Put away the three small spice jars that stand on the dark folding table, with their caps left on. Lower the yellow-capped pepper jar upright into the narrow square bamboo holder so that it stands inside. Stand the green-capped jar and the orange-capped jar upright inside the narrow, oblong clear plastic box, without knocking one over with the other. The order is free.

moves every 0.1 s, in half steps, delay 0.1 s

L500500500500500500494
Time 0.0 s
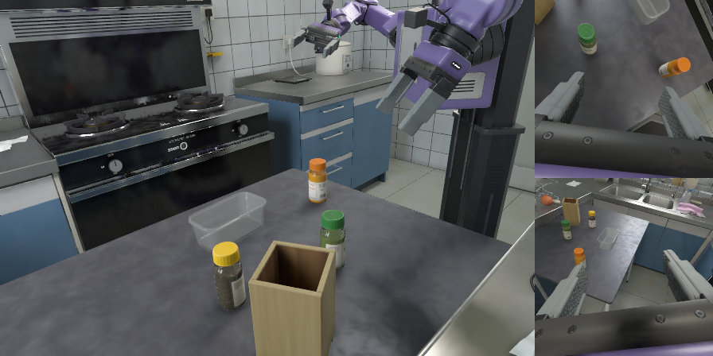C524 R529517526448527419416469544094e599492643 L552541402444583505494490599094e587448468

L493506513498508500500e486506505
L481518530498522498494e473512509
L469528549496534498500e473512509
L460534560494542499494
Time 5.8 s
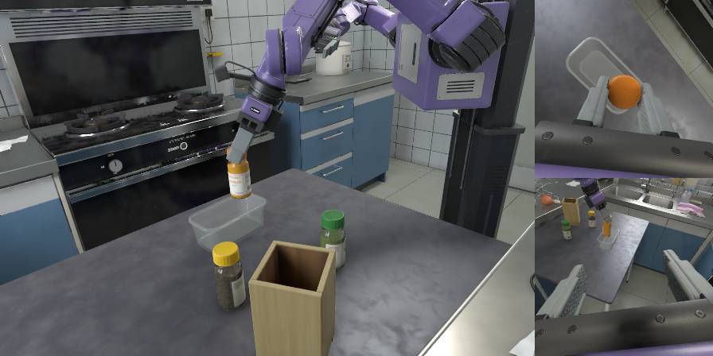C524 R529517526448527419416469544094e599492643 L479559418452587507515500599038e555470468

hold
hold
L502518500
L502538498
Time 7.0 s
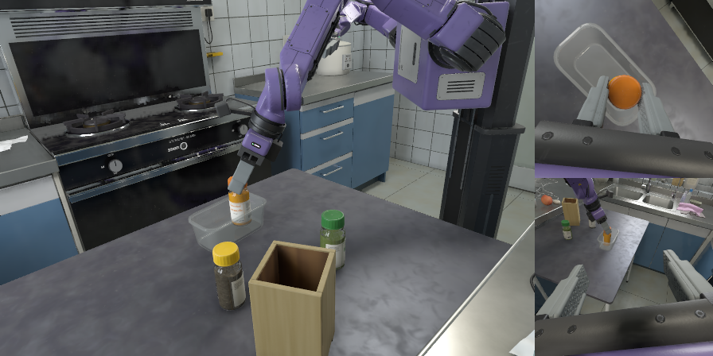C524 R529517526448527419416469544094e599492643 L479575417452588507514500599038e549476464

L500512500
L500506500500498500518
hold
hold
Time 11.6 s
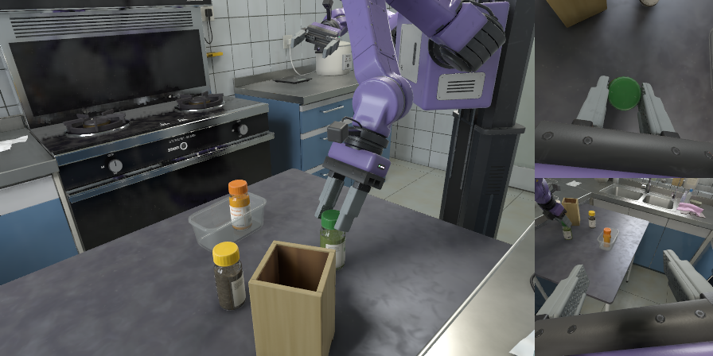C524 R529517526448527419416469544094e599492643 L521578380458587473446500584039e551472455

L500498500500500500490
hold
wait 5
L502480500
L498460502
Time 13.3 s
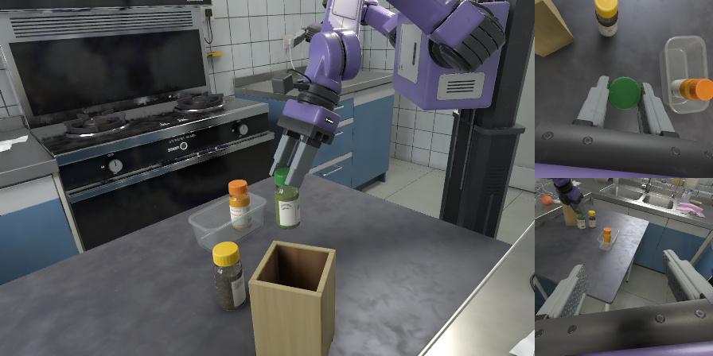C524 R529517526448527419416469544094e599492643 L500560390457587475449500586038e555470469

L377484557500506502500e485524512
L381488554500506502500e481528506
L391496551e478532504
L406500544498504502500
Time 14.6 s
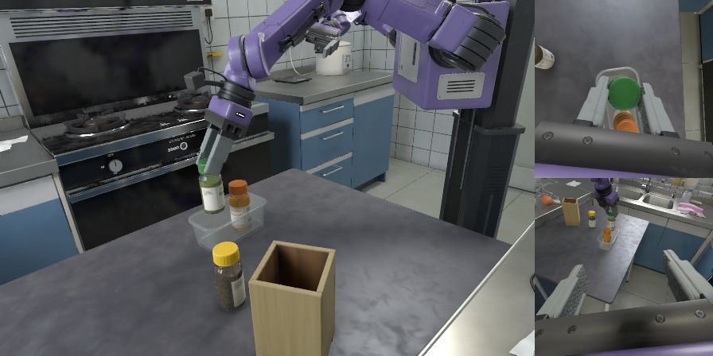C524 R529517526448527419416469544094e599492643 L467560405456587477454500589038e547482473

L502554502
L502558500
L502556502
L500548500
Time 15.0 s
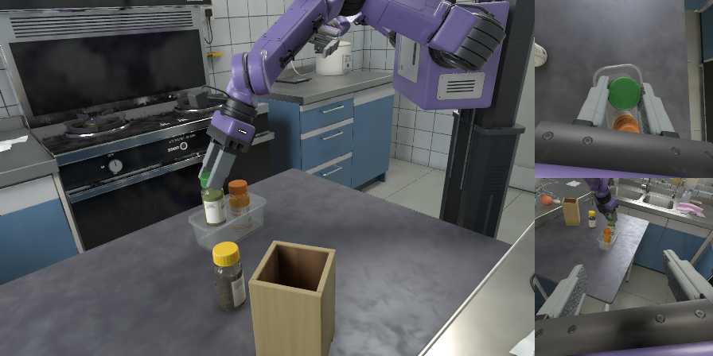C524 R529517526448527419416469544094e599492643 L467568405455586477454499589038e546484471

L500542502
L500536500
L502528500
L502520500
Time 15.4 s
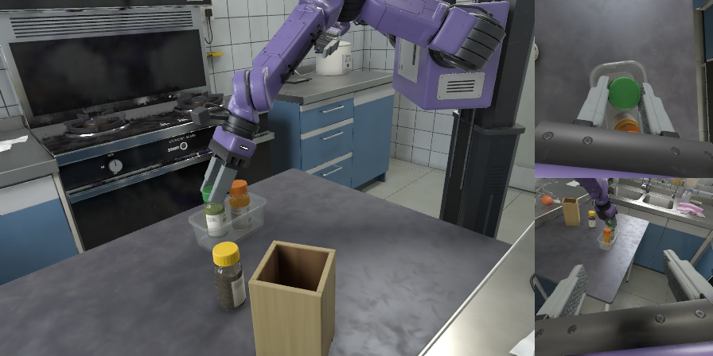C524 R529517526448527419416469544094e599492643 L467575405455586477454499589038e544487470

L500512500
L500506500500502500518
hold
hold
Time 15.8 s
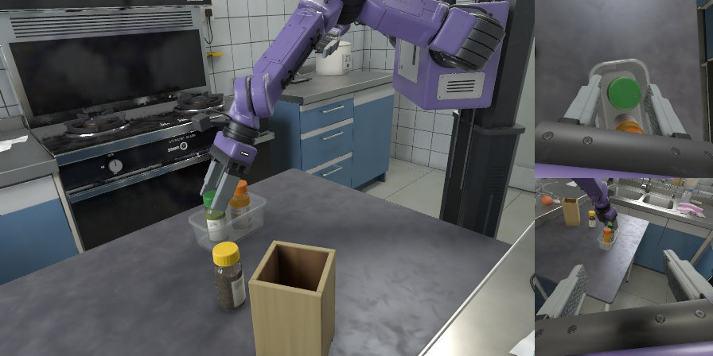C524 R529517527448527419416469544094e599492643 L467577405455586478454499589056e544488469

hold
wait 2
L500478500
L502454496500498500500
L508432477502492496500
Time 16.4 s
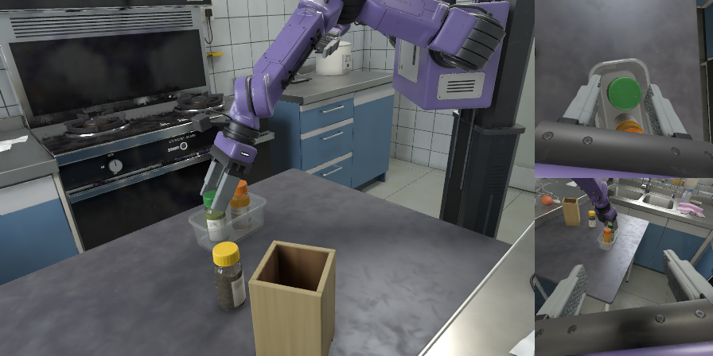C524 R529517526448527419416469544094e599492643 L467577405455587478455499589056e544488469

L517424454503486494500
L526432421505480491500
L532450396507478489516
L536472380507478489500
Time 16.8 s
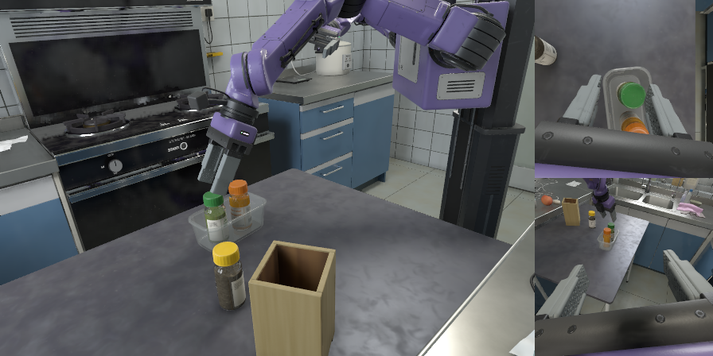C524 R529517527448527419416469544094e599492643 L469566399458588476449499586056e545485468

L539486371507476489512
L539496371507476489500
L539502373505478489500
L537504386505480491500
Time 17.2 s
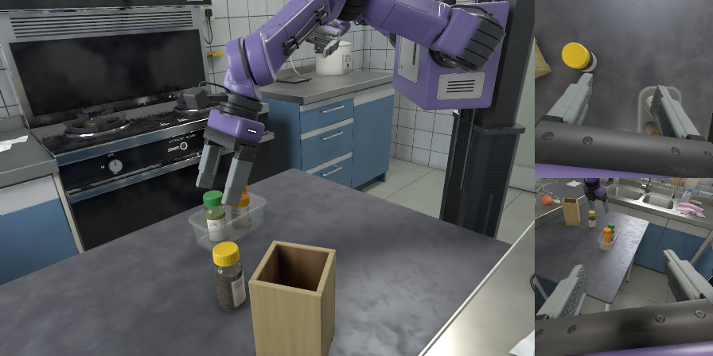C524 R529517526448527419416469544094e599492643 L475562379467591476438499579076e543487456

L531506404503484492500
L522506437502488496500
L511502469
hold
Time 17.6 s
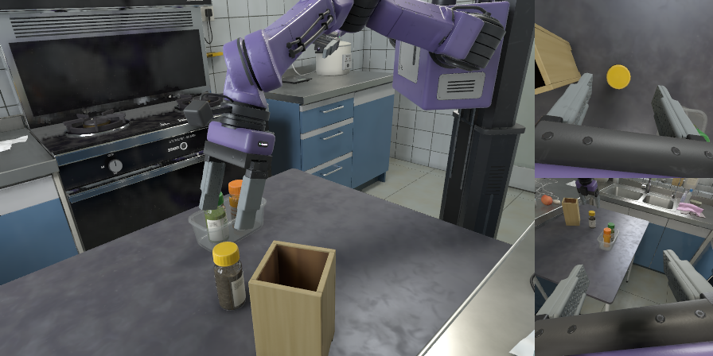C524 R529517526448527419416469544094e599492643 L480563363474593475431500572076e542492443

L502498498500500500500
hold
hold
hold
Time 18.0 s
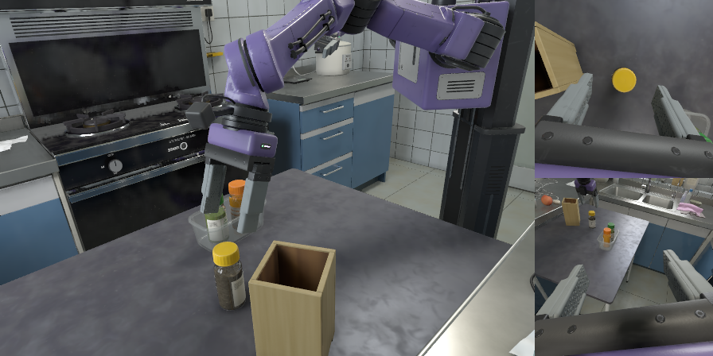C524 R529517527448527419416469544094e599492643 L481563362474593475430500572076e542493442

L492520497
L485540493
L483556490
L485556487
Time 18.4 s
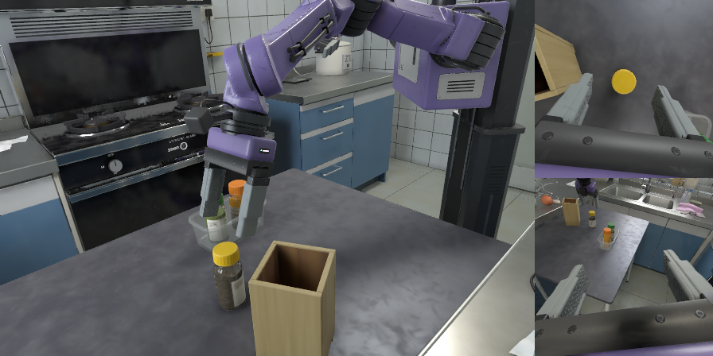C524 R529517527448527419416469544094e599492643 L480565361474593475430500572076e541495441

L487546489
L491532491
L495518494
hold
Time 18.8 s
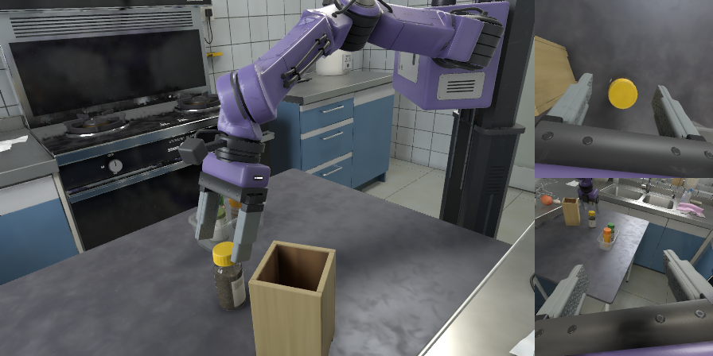C524 R529517526448527419416469544094e599492643 L477574359475593475430500572076e540501438

L500504498
L500502500500500500460
L500500500500500500460
L500500500500500500460
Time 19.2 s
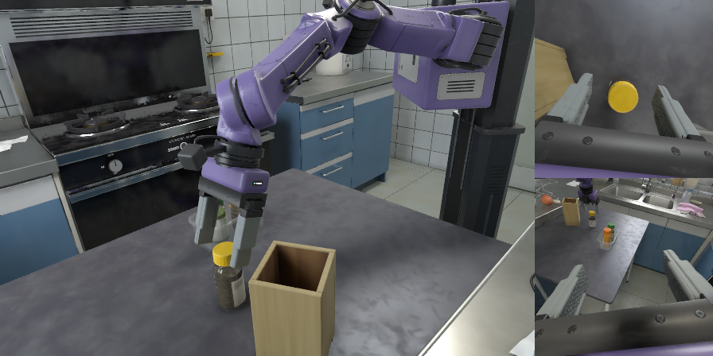C524 R529517526448527419416469544094e599492643 L477575359474593475430500572074e540502437

L500500500500500500460
L500500500500500500490
L500500500500500500490
L500500500500500500490
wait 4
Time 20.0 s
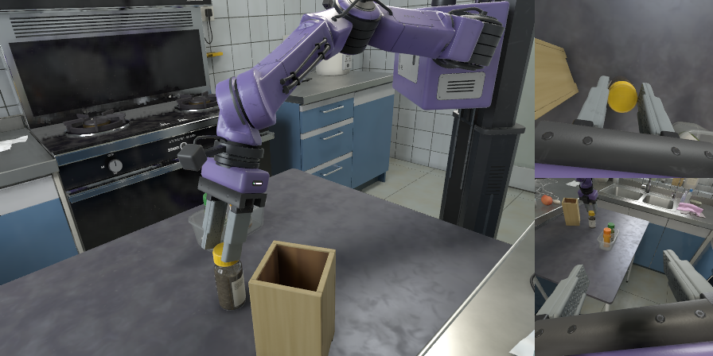C524 R529517526448527419416469544094e599492643 L477575359475593475430500572038e540502437

L500480500
L500456500
L502424498500494500500e509462505
L506400497500486500500
L509380493500478500500
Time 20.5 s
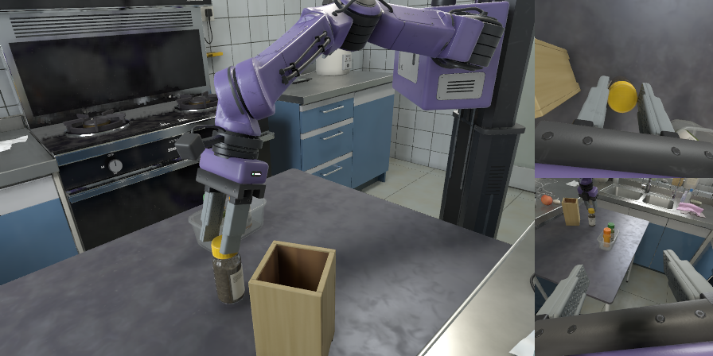C524 R529517526448527419416469544094e599492643 L477570359475593475430500571038e541499438

L515370486500474500500
L526368475500472500500
L537370464500470500500
L551380449500470500500e518476476
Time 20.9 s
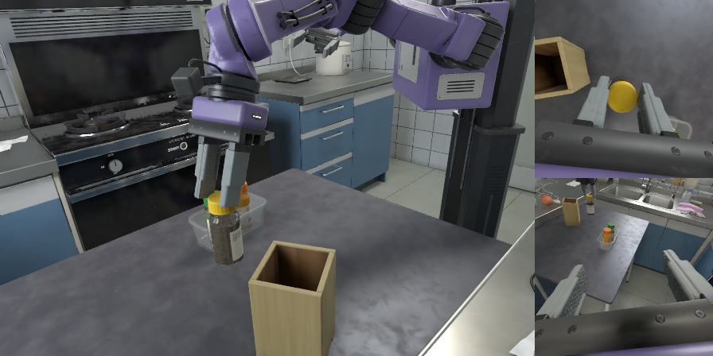C524 R529517526448527419416469544094e599492643 L479553357478593472423500563038e543492438

L566396437500472500500
L579426424500472500500
L584454417500474500500e518500460
L582486421500474500500
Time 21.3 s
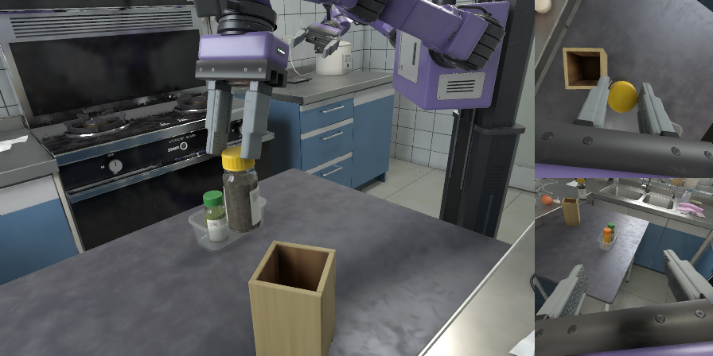C524 R529517526448527419416469544094e599492643 L489532348483593469412500548038e546488433

L570512433498478500500
L548530455
L528536475498492500500
L511528491500496500500
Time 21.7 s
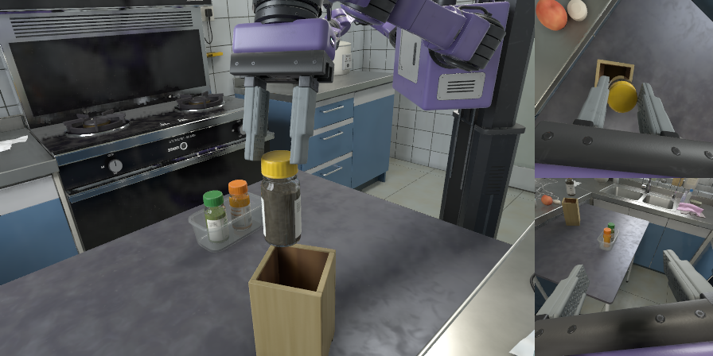C524 R529517526448527419416469544094e599492643 L500532336487593467407500537038e547490428

L504516498
hold
hold
hold
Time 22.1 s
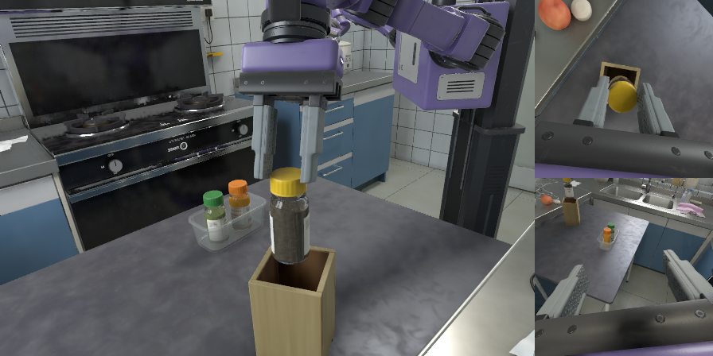C524 R529517526448527419416469544094e599492643 L502536335487593466406500535038e547491428

hold
L500522502
L500548502
L500574502
L500586500
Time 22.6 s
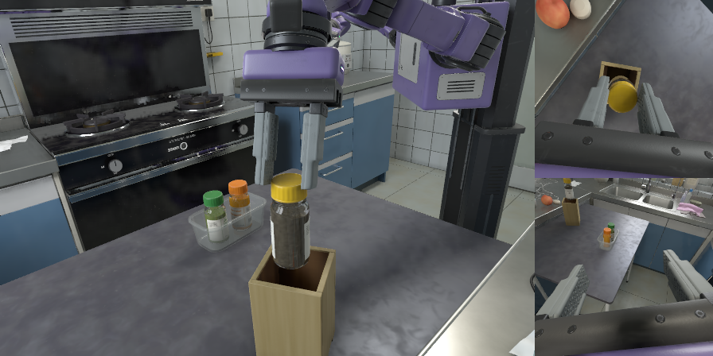C524 R529517526448527419416469544094e599492643 L502539335487593467406500535038e546492428

L500588500
L502584502
L502576502
L502568502
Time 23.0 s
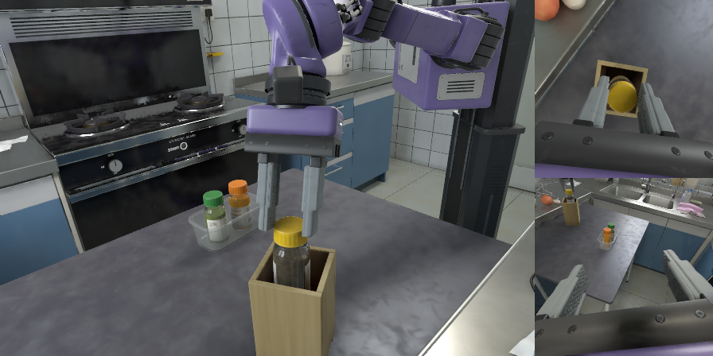C524 R529517526448527419416469544094e599492643 L502553335487593467406500535038e544498429

L500560500
L500554500
L500546500
L500538502
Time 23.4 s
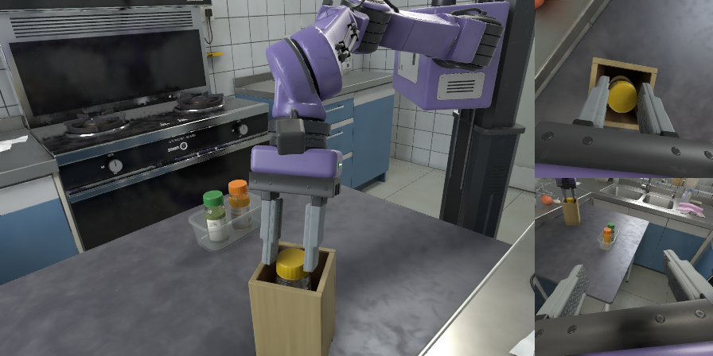C524 R529517526448527419416469544094e599492643 L502563335487593467406500535038e543502429

L502528502
L502520502
L500512502
L500506500
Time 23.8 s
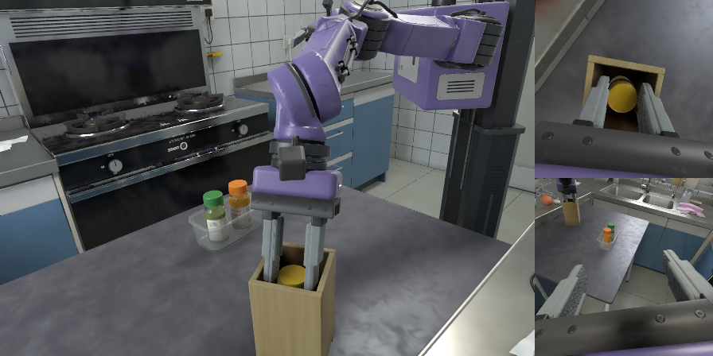C524 R529517526448527419416469544094e599492643 L502569335487593467406500535038e542505429

hold
hold
hold
L500500500500498498510
L500500500500498498503
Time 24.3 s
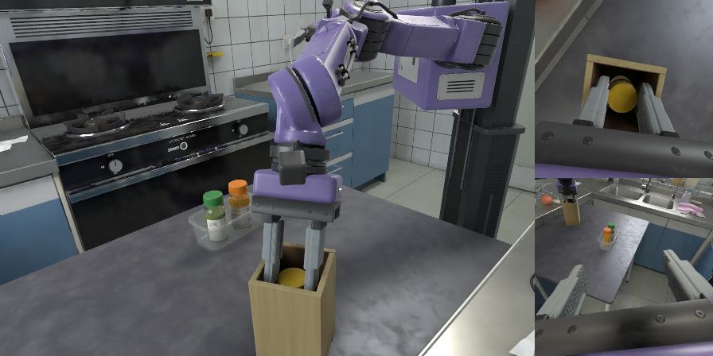C524 R529517526448527419416469544094e599492643 L502570335487593467406500535038e542505429

L500488500
L500466500
L507434505
L516408518
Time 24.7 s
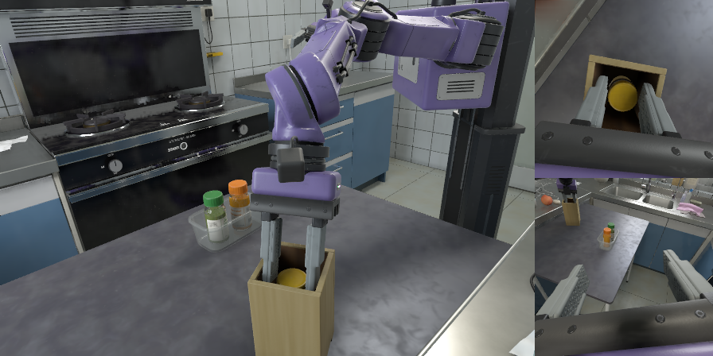C524 R529518526448527419416469544094e599492643 L502569335488594467406500535041e542505429

L534404539
L557420565
L572444579500500500535e502422602
L575466583
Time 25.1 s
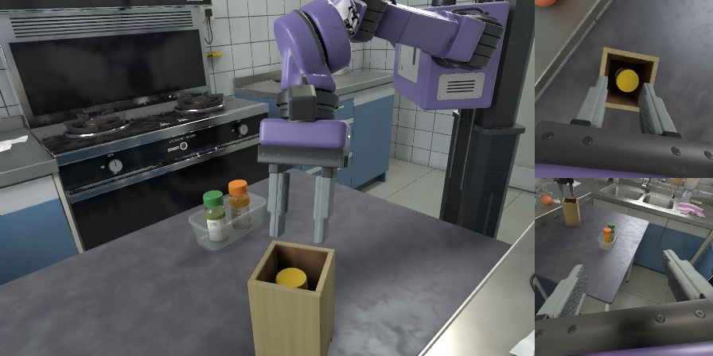C524 R529517526448527419416469544094e599492643 L506555340488593466406500535041e542496437

L561482566
L538494542
hold
L507502505
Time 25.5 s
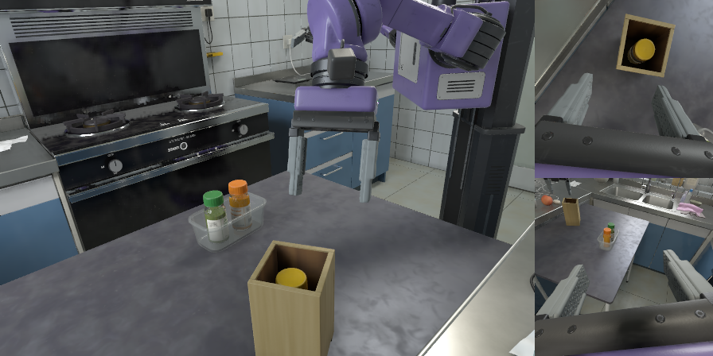C524 R529517527448527419416469544094e599492643 L516550351487593466406500535076e543487450

hold
hold
hold
hold
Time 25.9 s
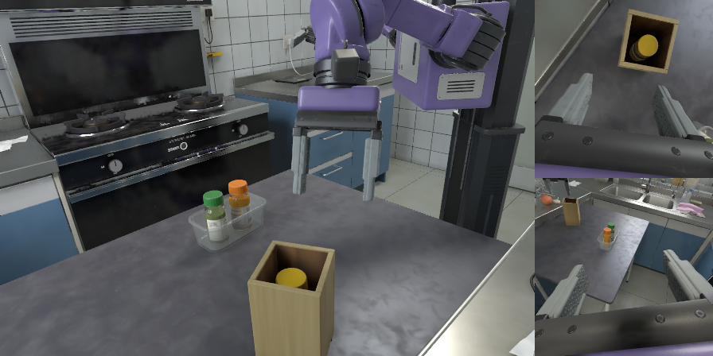C524 R529517526448527419416469544094e599492643 L517550352488593466406500535076e543486451

hold
hold
hold
hold
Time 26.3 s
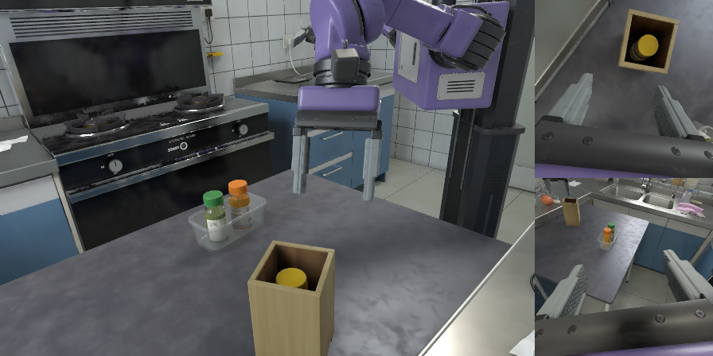C524 R529517526448527419416469544094e599492643 L517550352488593466406500535076e543486451

hold
hold
hold
hold
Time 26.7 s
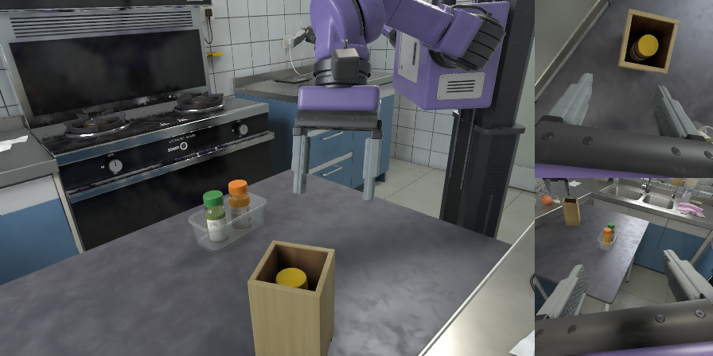C524 R529517526448527419416469544094e599492643 L517550352488593466406500535076e543486451

done
